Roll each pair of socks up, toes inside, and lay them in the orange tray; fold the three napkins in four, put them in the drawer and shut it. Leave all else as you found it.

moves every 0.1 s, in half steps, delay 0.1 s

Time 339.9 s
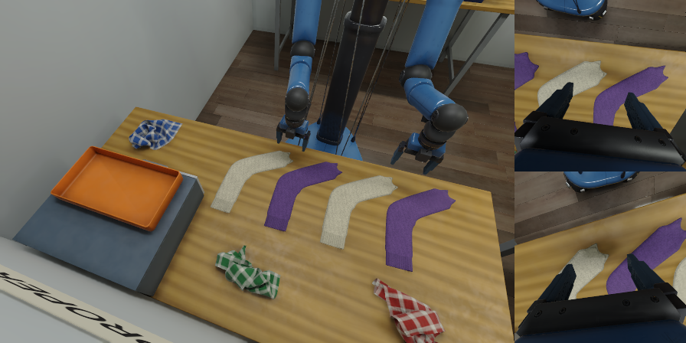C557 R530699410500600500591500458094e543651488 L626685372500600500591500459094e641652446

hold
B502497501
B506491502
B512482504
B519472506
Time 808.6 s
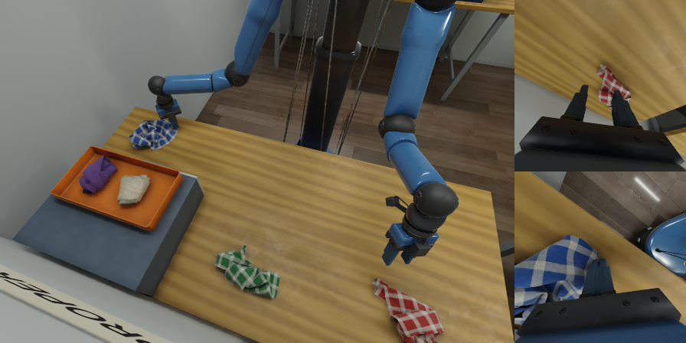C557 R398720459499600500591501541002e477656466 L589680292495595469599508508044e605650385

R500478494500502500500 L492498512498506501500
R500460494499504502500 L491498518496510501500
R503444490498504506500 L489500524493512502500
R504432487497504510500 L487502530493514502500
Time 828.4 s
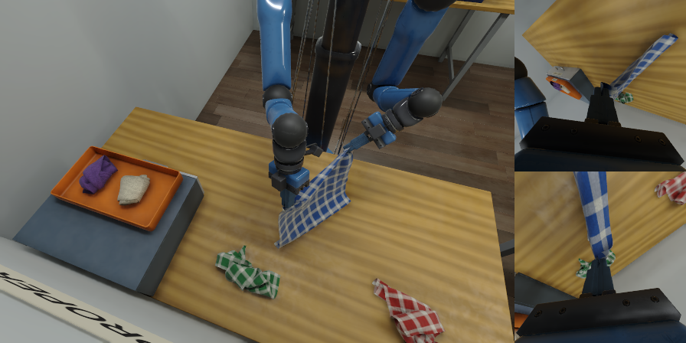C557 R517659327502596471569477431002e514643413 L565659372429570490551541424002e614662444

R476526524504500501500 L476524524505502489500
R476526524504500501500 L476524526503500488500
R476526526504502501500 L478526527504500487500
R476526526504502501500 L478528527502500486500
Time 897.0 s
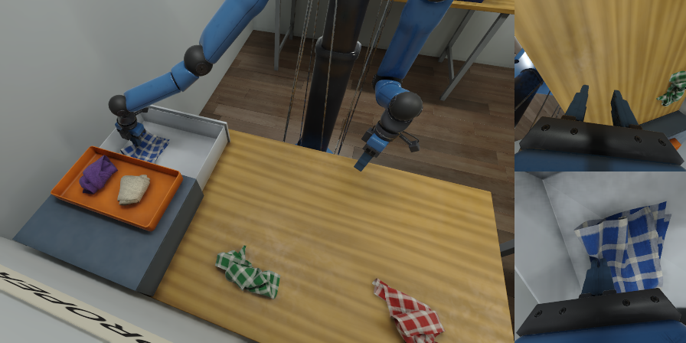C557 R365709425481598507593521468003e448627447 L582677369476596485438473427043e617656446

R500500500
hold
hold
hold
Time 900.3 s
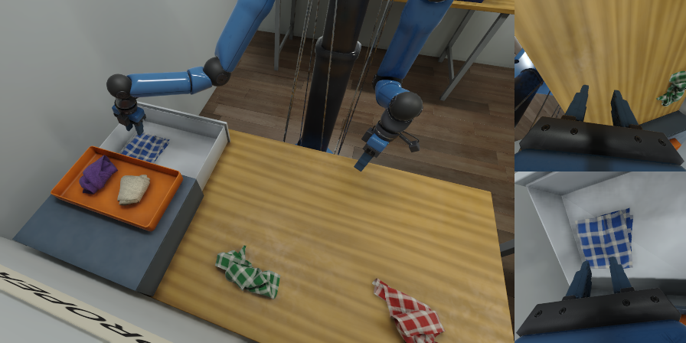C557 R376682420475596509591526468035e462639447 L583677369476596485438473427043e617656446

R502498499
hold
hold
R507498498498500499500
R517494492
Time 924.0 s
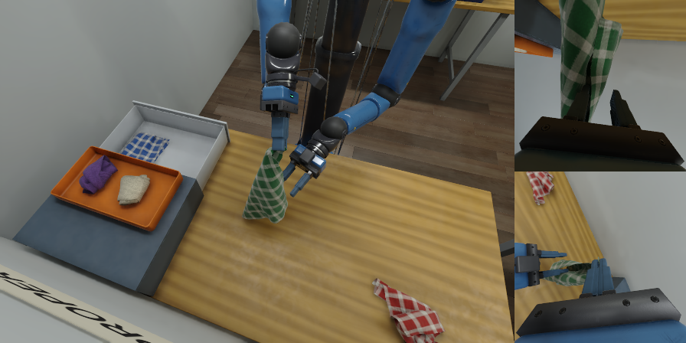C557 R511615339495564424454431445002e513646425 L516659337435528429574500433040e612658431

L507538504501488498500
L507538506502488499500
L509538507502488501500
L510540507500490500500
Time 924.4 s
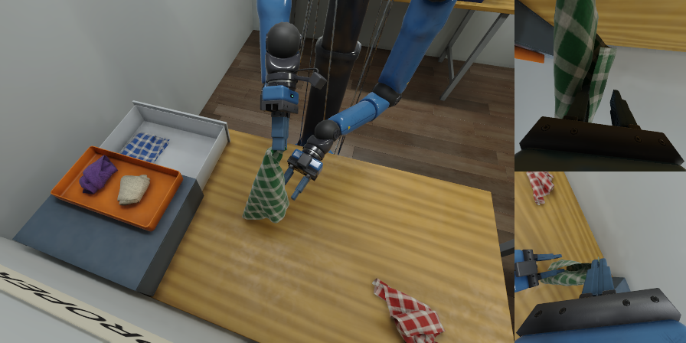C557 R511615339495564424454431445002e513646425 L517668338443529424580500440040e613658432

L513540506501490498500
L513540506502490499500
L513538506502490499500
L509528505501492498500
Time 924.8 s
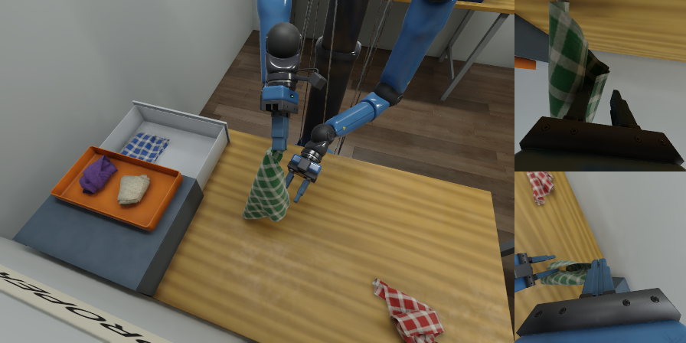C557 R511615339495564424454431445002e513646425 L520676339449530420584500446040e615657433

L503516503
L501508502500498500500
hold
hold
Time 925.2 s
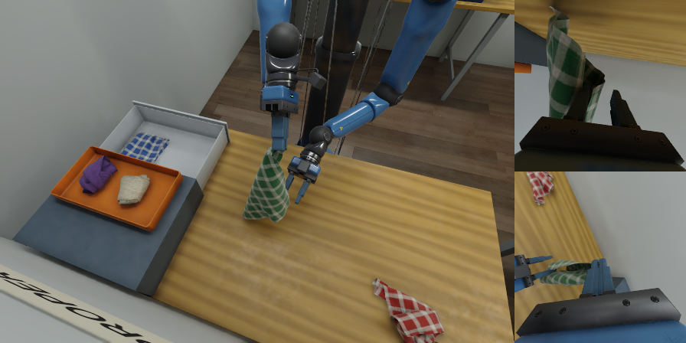C557 R511615339495564424454431445002e513646425 L521680340451530418586500449040e615657433

hold
hold
hold
L501498498
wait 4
L495500503500500500494
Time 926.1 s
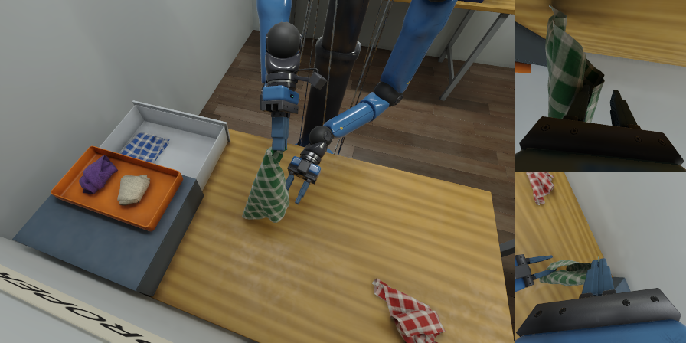C557 R511615339495564424454431445002e513646425 L521680339451531418586500449040e615657433

L493500504
L492500506
L492500506500500500494
L494500505500500500494
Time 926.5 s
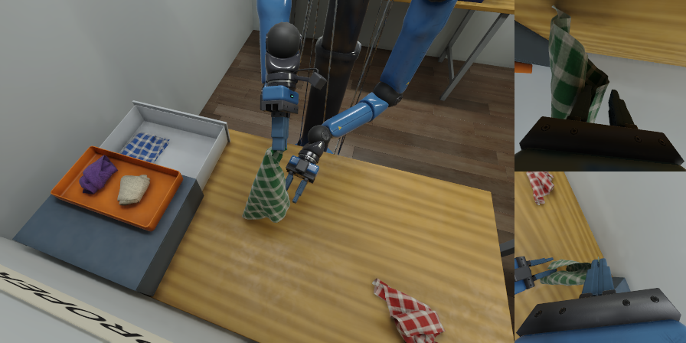C557 R511615339495564424454431445002e513646425 L519680340451530418586500449030e615657432

L498500501500500500494
L500500500500500500494
L502500501500500500494
L502500501500500500494
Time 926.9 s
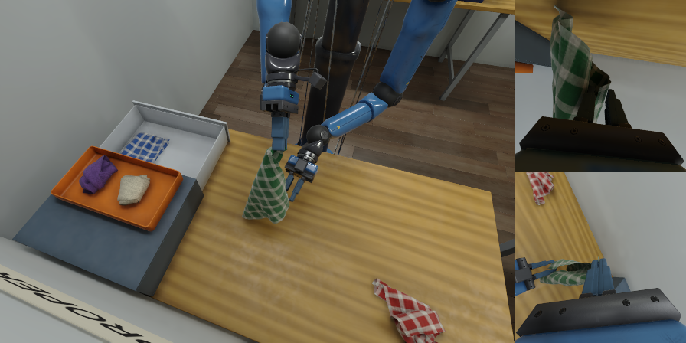C557 R511615339495564424454431445002e513646425 L519680340451530418586500449018e614657432

L500498500500500500494
L500498500500500500494
L500500500500500500496
L500500500500500500497
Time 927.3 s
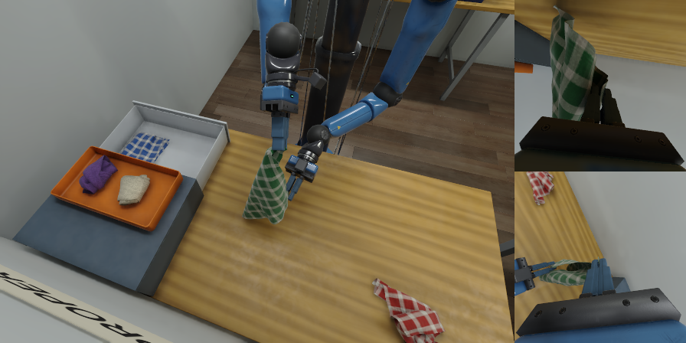C557 R511615339495564424454431445002e513646425 L519680340451530418586500449006e614657432

L500500500500500500497
hold
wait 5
L501498502
R500500500501498502500 L501496502502502499500
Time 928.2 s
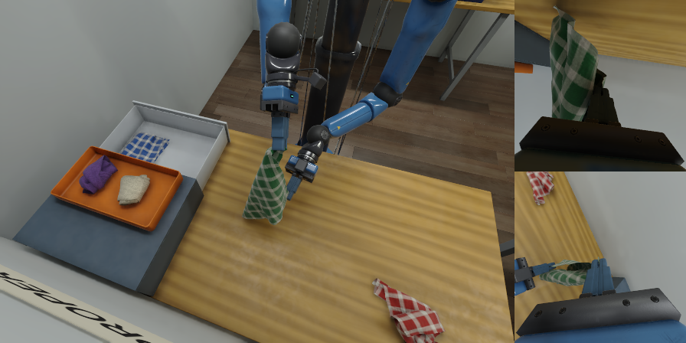C557 R511615339495564424454431445002e513646425 L519680340451530418586500449002e614657432

R498500499500494508500 L503494505504502499500
R496500499501490513500 L504492507506504500500
R496500501502486515500 L507490512506506500500
R496500501501484519500 L509486513509508498500
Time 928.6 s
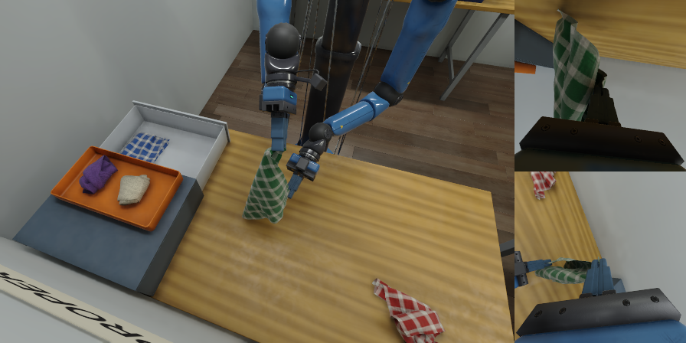C557 R510615339495564424462428442002e513646425 L519679342450534421585501447002e615657433

R494500500502480521500 L508486515511508499500
R494500500502478523500 L510484515511508499500
R494500498502478523500 L510484515511508499500
R494500498503478526500 L508484517511510499500
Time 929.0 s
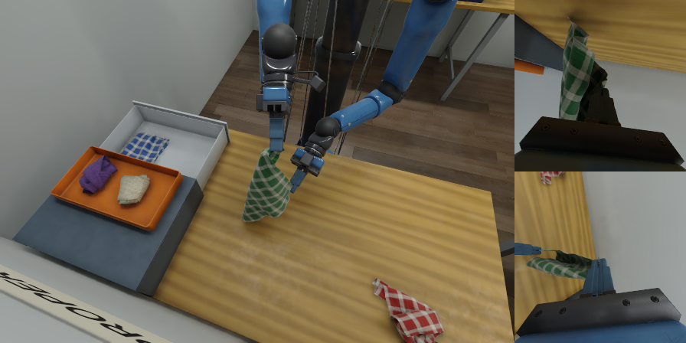C557 R509615339496564424484424437002e512646425 L522675345445540427581505442002e618657435

R492500500503478526500 L508484517511510497500
R492500500502478523500 L510484515511510497500
R494500500502480523500 L510484515511508499500
R494500498501480525500 L510484517511508499500
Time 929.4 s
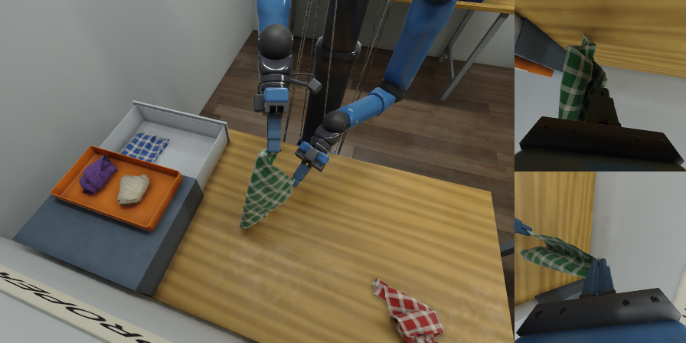C557 R507615339496565424509425435002e511646424 L524672349441547434577509437002e620657437

R494500498501478525500 L508484517511510499500
R494500500504478524500 L510484515511510499500
R492500500504478524500 L510484515513510499500
R492500498502478523500 L510484517513508499500
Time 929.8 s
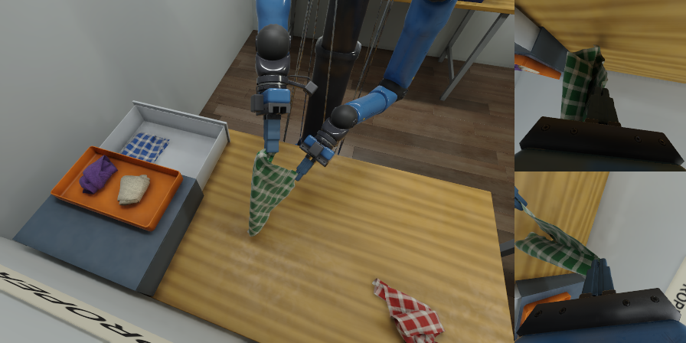C557 R506615338496566425533430437002e510645424 L526668352437553443572514432002e620657438

R494500498501478525500 L508484517511508497500
R494500500501480525500 L508484517511510497500
R494500500502480523500 L510482517511510499500
R494502500504478524500 L510482517511510499500
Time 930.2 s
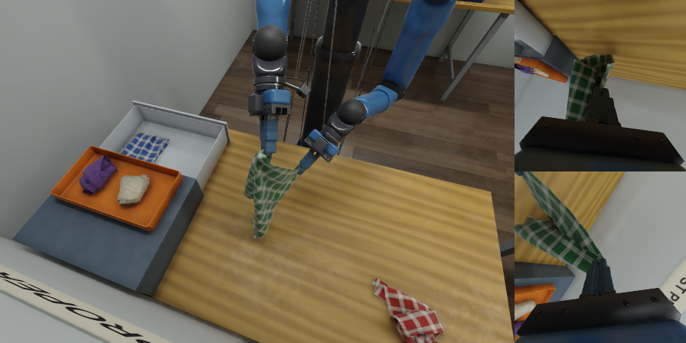C557 R504616338496566425555439444002e509645424 L528665356434558452568519429002e619657438

R492502500503478526500 L507484519511508499500
R492502500502478523500 L506484523511508499500
R492504500504478524500 L505482526513510498500
R493506502504478524500 L504482528513510498500
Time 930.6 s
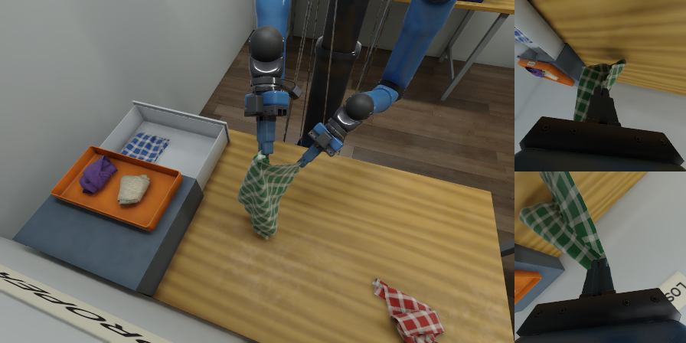C557 R503616338497567425574452454002e508645424 L529661361432562462563524426002e619657437

R493508504504478522500 L502482528511510499500
R493512504507480521500 L504484530511510499500
R490516505507480521500 L504482530511510499500
R490518507507478521500 L504482530511508499500
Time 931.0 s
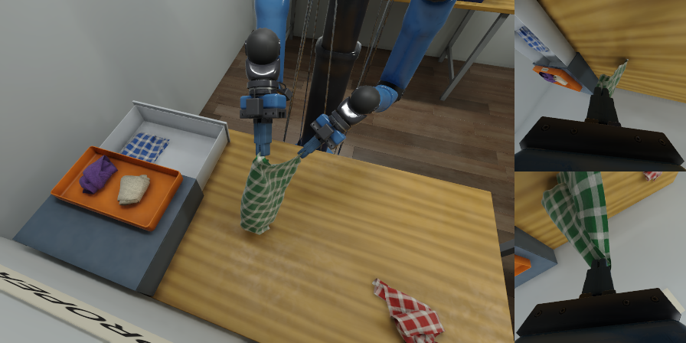C557 R501619339497569428588467465002e507645424 L530657367430566473558530424002e617657436

R490520507509478519500 L502484530511508497500
R490522507509480519500 L501484532513510498500
R490522507509480519500 L502482530513510499500
R489522509509480519500 L504482530511510499500
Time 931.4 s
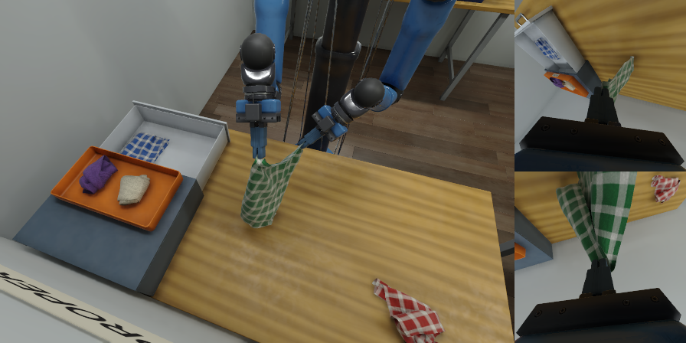C557 R499623340498573432596483479002e506646425 L531654374430569483553536423002e616657434

R491522510509480519500 L504482530511510499500
R491522510507478519500 L504482530511510497500
R490520507507478521500 L504482530511510497500
R490520507507480521500 L501482532513510499500
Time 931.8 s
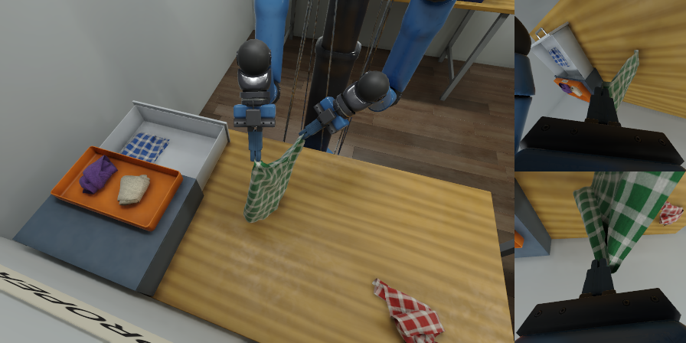C557 R496628342498577436600498495002e505647427 L532650380430571494548541423002e614658432

R490520507507480519500 L502484530513508499500
R490522507507478519500 L504484530511508499500
R491522508507478521500 L504484528511510499500
R491520508507480521500 L503484526511508499500
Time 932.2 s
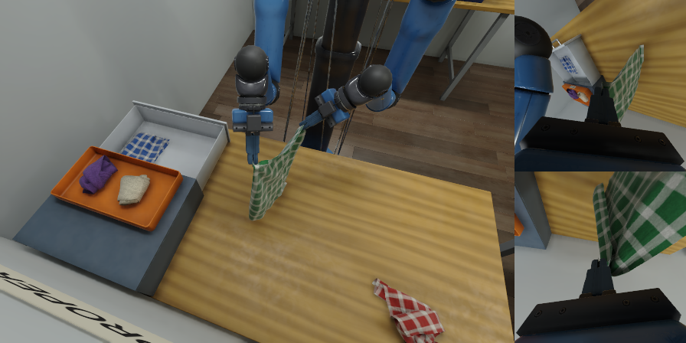C557 R494633344496580440599513511002e505648429 L532646387430571505544548424002e612657430

R491520508509480519500 L502488521507506498500
R490520507509480519500 L501490517507506498500
R490520507508480521500 L501494511
R490522507509480519500 L500496506502502501500
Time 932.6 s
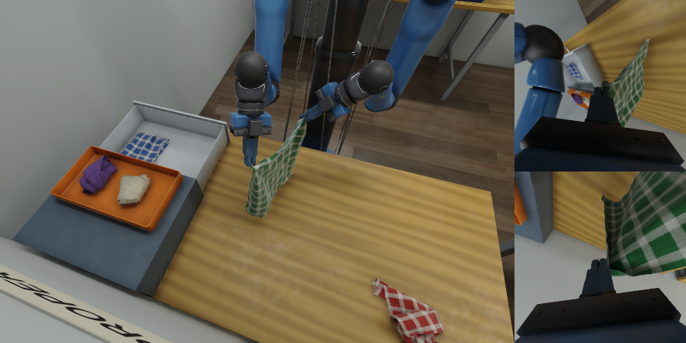C557 R492638345493582444592527527002e505649431 L533644391432572512541551425002e610657428

R491520508510480517500 L499498504502502501500
R491516508508482517500
R494514507506486514500
R494512505505490510500
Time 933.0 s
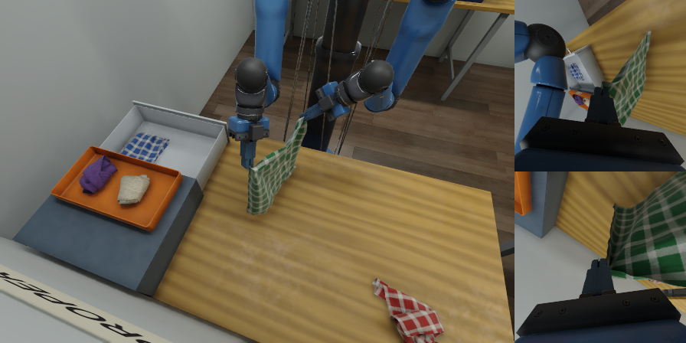C557 R490642347490585448583536542002e505649432 L532644392432572513540552425002e610657427

R495508503504492507500
hold
R499500502499498502500
hold
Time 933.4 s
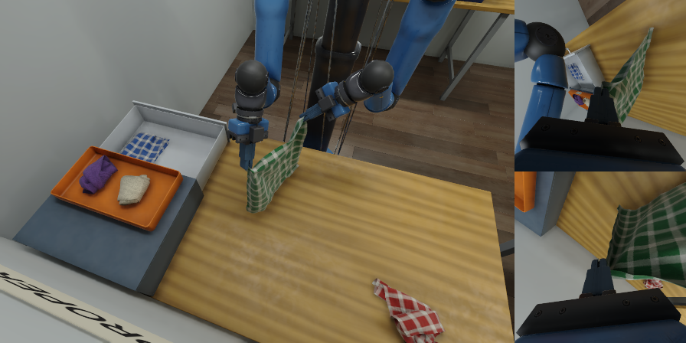C557 R489643347488585449579539547002e506650433 L532644392432572513540552425002e610657427

hold
hold
hold
hold
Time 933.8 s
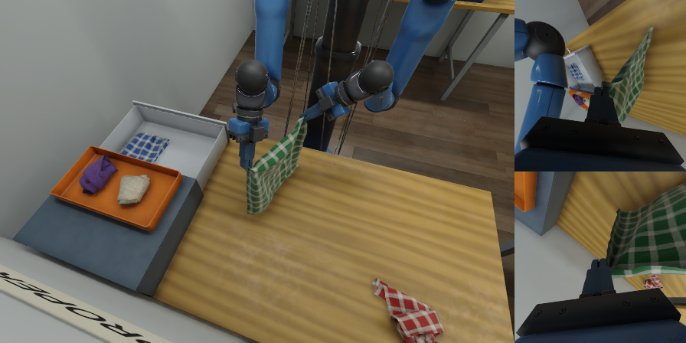C557 R489643347488585449579539547002e506650433 L532644392432572513540552425002e610657427

hold
R500500500
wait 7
R502500499 L502500501
L502500499
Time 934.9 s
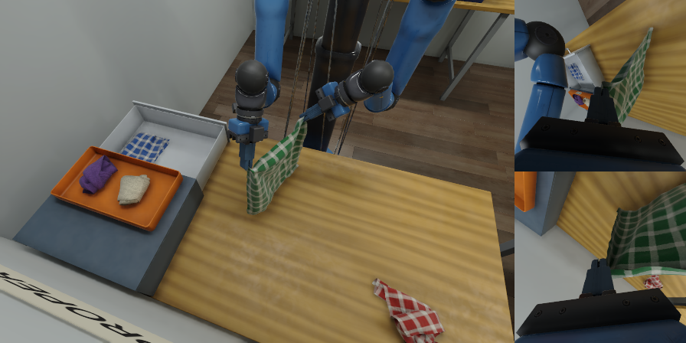C557 R489644347488585449579539547002e506650433 L532644392432572513540552425002e610657427

R503502497502498501500 L506500495498498499500
R506504493 L508502494
R509504492 L508504494
R509504490500498500500 L510506493500498500500
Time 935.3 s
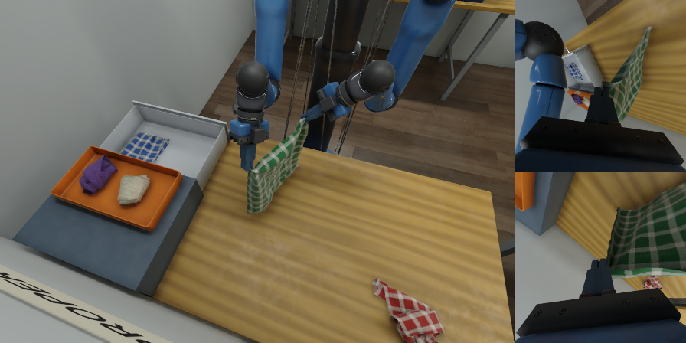C557 R490644346488586450579539548002e506650433 L534644391432572512541551425002e610657428

R510506488502498501500 L513506491498498499500
R512506487502498501500 L513506489498498499500
R515504485502496501500 L515506485498498499500
R515506484502496501500 L517506484498498499500
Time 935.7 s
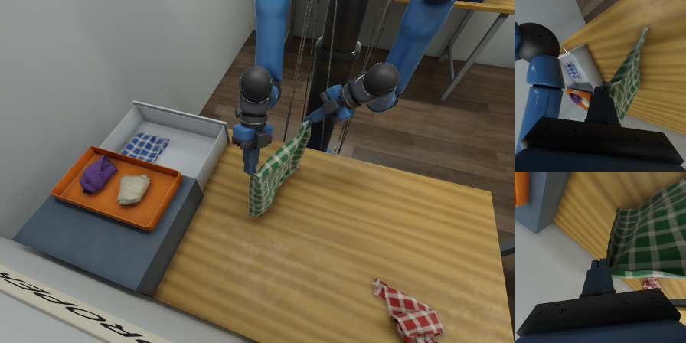C557 R492646344489586450578539549002e507649431 L536645389432572511542551425002e611657429

R518506482502496501500 L520506483496496501500
R520506481502496501500 L520506481496496501500
R520506481502496499500 L520506481496496499500
R520506481502496499500 L520508481494496498500
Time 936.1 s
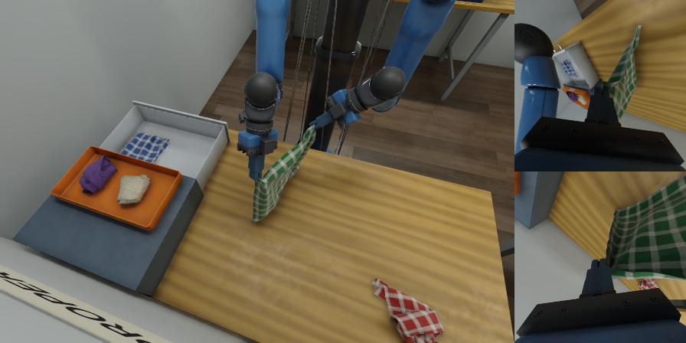C557 R496647340490587452576538552002e508648429 L540647385431572507544549425002e612658431

R521508479504496501500 L521510479494496498500
R521510479504496501500 L521510479497496497500
R521512479502496501500 L521512479499498498500
R522514481502494501500 L521514479498500499500
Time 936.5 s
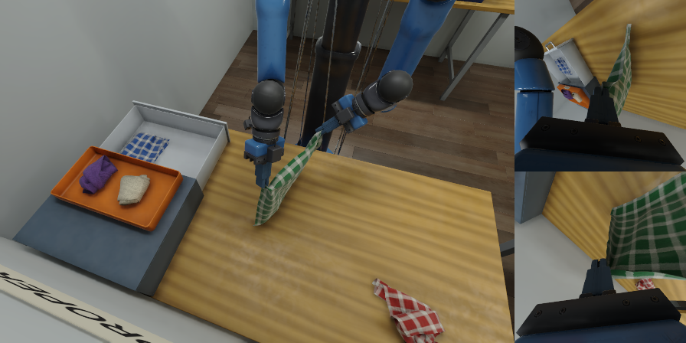C557 R500649335491588454575537555002e509646426 L545649380432574503547546424002e613658432

R522514481502494501500 L522514481498500499500
R521514479502496501500 L522516481
R521516479502496501500 L520518481499498498500
R522520481502496499500 L521520479
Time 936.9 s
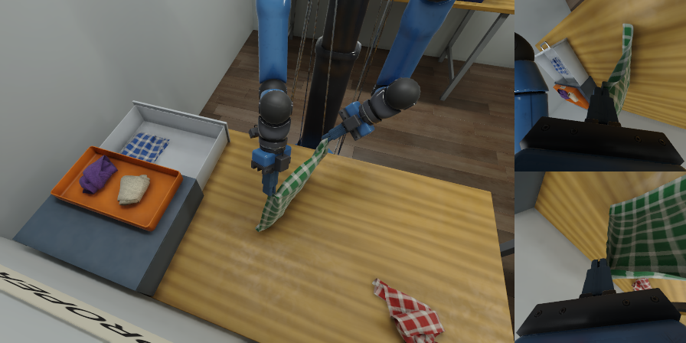C557 R505652331492589455572536559002e511645423 L549652376433574502547545424002e613657433

R520522481504496499500 L521520479
R521522479504496501500 L520522481501500498500
R521522479502494501500 L520524481
R521524479502494501500 L521524479499500496500
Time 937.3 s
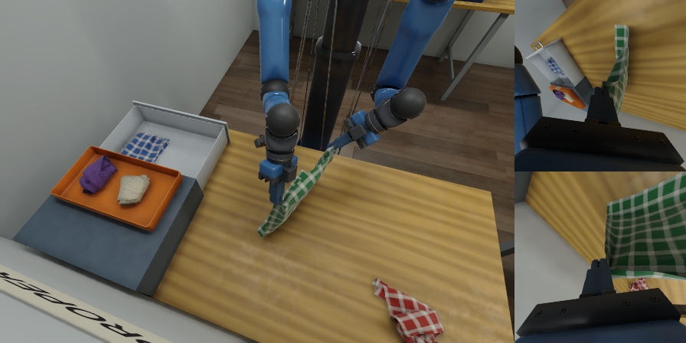C557 R510657326494590457571534562002e513643421 L554657371434575501548544424002e613657434

R520526481502496501500 L523526479498500493500
R522526481502496501500 L523528479498498493500
R523528479502496501500 L520528481496498491500
R521528479502496501500 L520528481498498487500
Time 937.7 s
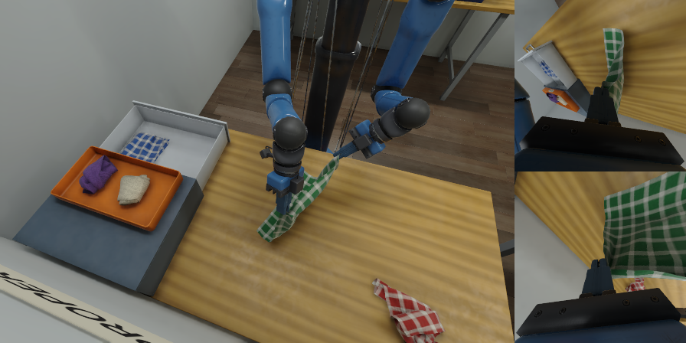C557 R514663322495591459568534565002e514642419 L559663367437577501550542424002e613657433

R520528481502496501500 L521528479496496484500
R520530481504496499500 L521530479496496484500
R520530481504496499500 L520530481498498485500
R520530481502496501500 L520532481499498483500
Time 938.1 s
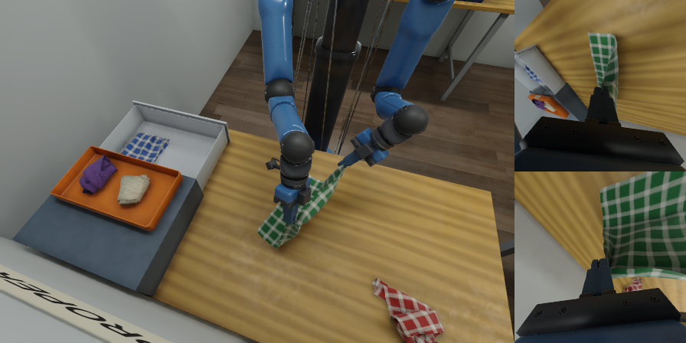C557 R519670317496592461566532568002e516640416 L563669362445584497556534424002e613658432

R520532483500496500500 L520532481496496484500
R518530482500496500500 L518530482494494486500
R518530482502498501500 L517530484494494486500
R519530485502498501500 L517530484493494488500
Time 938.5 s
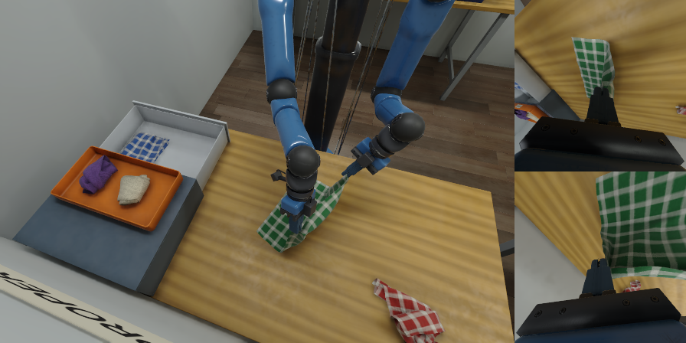C557 R523677313497592462564531570002e517638414 L567676358455589494561526425002e613658432

R517526486 L515526485495496490500
R512520489 L513520489496496493500
R506512493 L509514492497498495500
R503506497500498500500 L506508495497498497500
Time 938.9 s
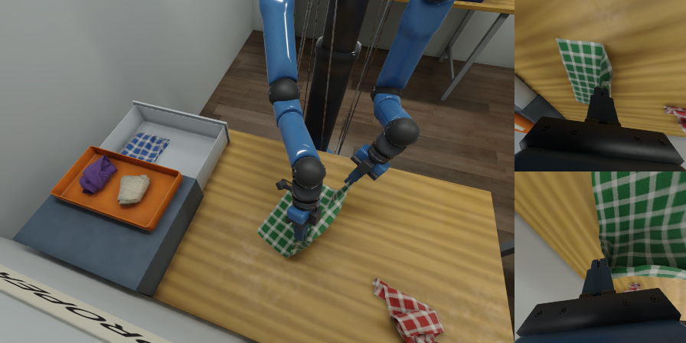C557 R527683310497593463563531571002e519636411 L571682355462592489565518426002e613657433

R502502499
hold
L499500502
hold
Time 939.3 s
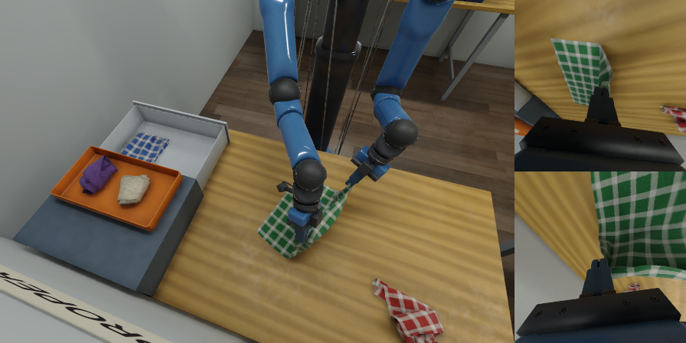C557 R527684309497593463563531571002e519635410 L571683354464592488566516427002e613657433

L500500500
hold
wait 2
R500500500502500501500 L499502502501500498500
R498502501502498501500 L499504502499500496500
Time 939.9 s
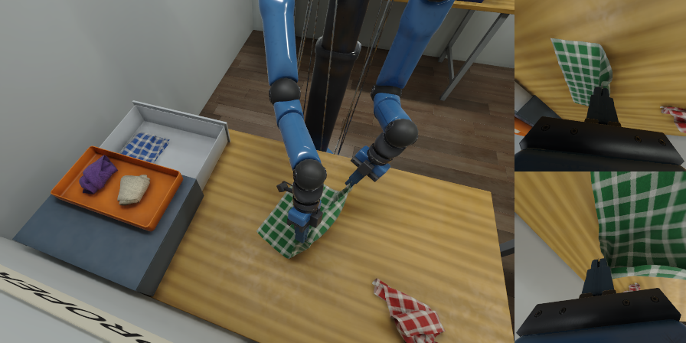C557 R527684309497593463563531571002e519635410 L571683354464592488566516427002e613657433

R498506501502494499500 L497508503497498495500
R497510503504492499500 L496512507498498493500
R495510503506488500500 L495516509497496489500
R494512505506486500500 L495518509497496489500
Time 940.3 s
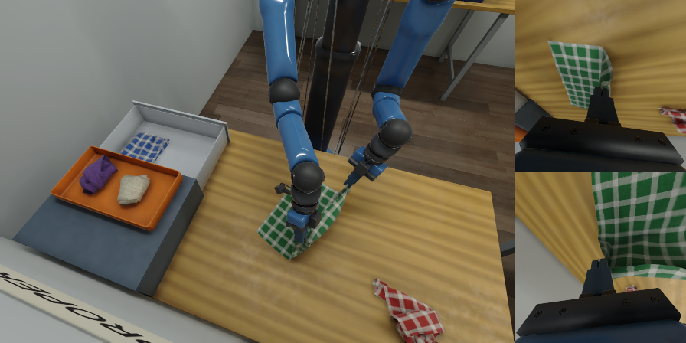C557 R527685310499594465559529575002e519635410 L571686355469594486568512427002e614657434

R494514507506486500500 L493520510498496487500
R494516507508484500500 L490520512496496486500
R489516509508484500500 L489520516496496486500
R485514510506484500500 L487520517496496486500
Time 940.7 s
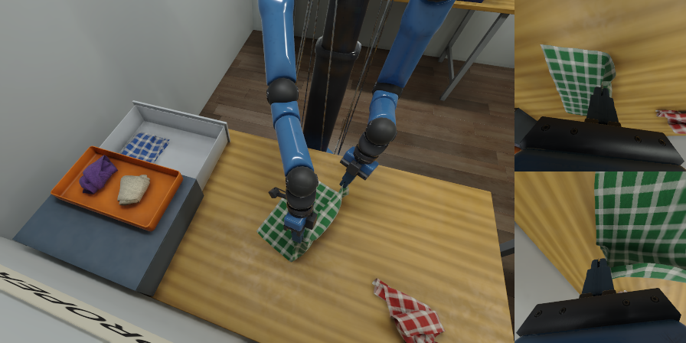C557 R525689311503596471550524583002e517633408 L569690358479596483571503429002e615657436

R482514513506486500500 L482516520496496486500
R479514517508486500500 L479514523496496486500
R478516519508484500500 L478516525496496486500
R476516518508484500500 L476516524496494486500
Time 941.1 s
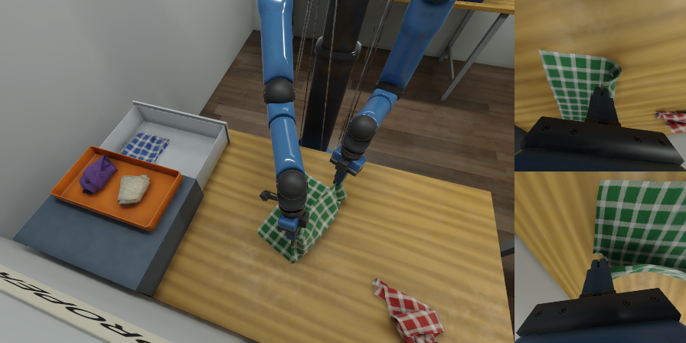C557 R521692314506597477540519589002e515633408 L565694362490597479573493432002e617657437

R476516520508484500500 L476516524496494486500
R476516520508484500500 L476516524496496486500
R474518519508484500500 L476516524496496486500
R473518521508484500500 L474516526496496486500
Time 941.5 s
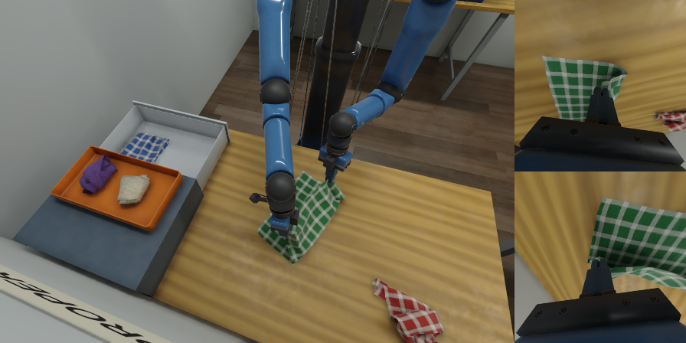C557 R516696318508598483529514595002e512633408 L560698368501597475574482435002e617657435

R473520521508484500500 L474518526496496484500
R473522521508482500500 L476518526496496484500
R474520519506484500500 L476518526498494487500
R474522519506484500500 L476520524498494487500
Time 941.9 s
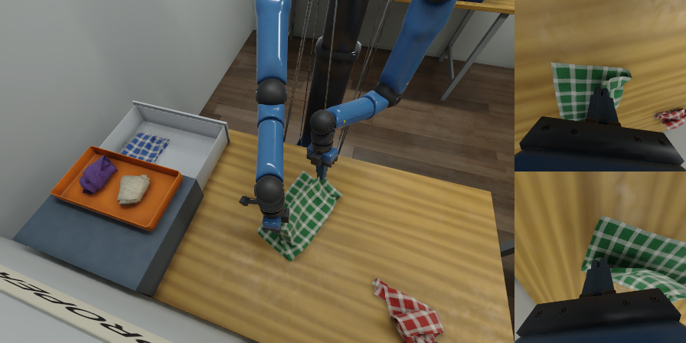C557 R509700323510599490517508598002e509633408 L554702373513595472574472438002e614658432

R476524520508486502500 L477520522496496486500
R476524518508486502500 L479522523498496487500
R478524519506486500500 L479522521497496489500
R479522517506488500500 L479520521497496489500
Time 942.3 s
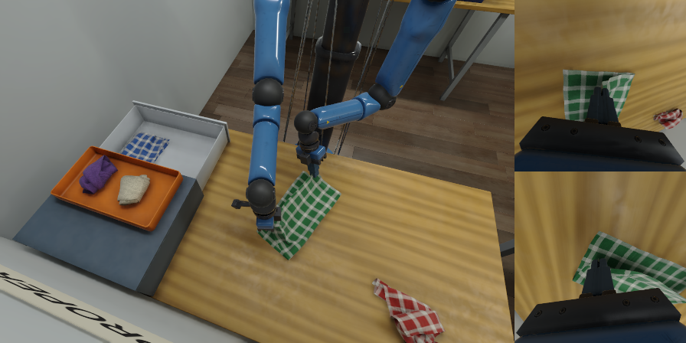C557 R504706327510599497505503600002e506632407 L549707378524593471573463442002e608657429

R481520515504490501500 L482518518498498491500
R486516513504490501500 L487514515498498493500
R491510508 L493510510
R495504503502496501500 L494506505499500498500
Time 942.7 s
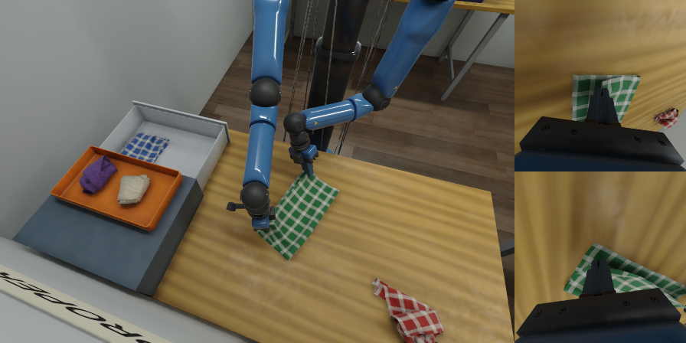C557 R500710330510600501498499600002e504631406 L546710382531590469571457444002e603657427

L498502501
hold
R499500502
hold
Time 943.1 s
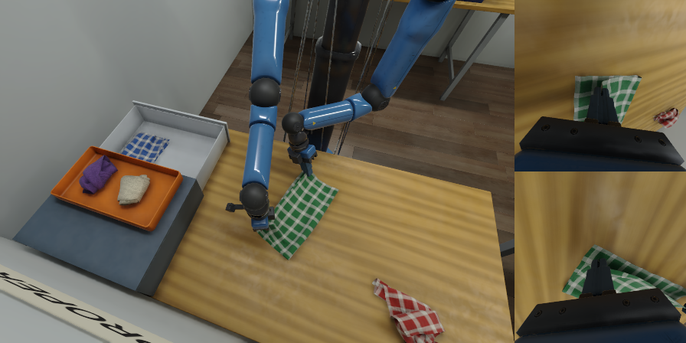C557 R500710330509600502497499600002e504631405 L545711382531590469571456444002e602657427

hold
R500502500 L500502500
R501506498 L499506502
R499514498 L499510502
